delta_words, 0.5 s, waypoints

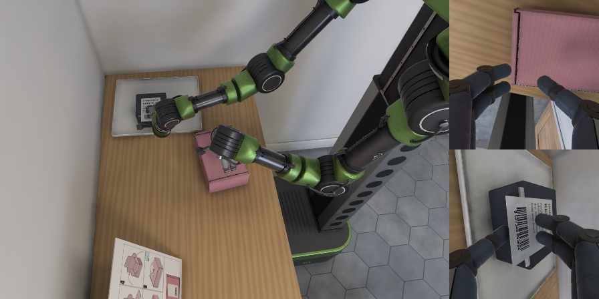R -237 1036 782, -43 54 72, -7 -82 57, 26, tips 0 -22 145, 12 21 147, -12 21 147. L 45 951 547, 14 99 2, -28 2 96, 30, tips 0 24 146, 12 -23 147, -12 -23 147. Base. Camera 1123, 4 85 53, 100 -4 0

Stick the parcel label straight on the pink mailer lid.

R right 1 up 4 near 2 tipaway 0 close 10t500505500i500493500m500493500 L right 0 open 1t500500500i500500500m500500500
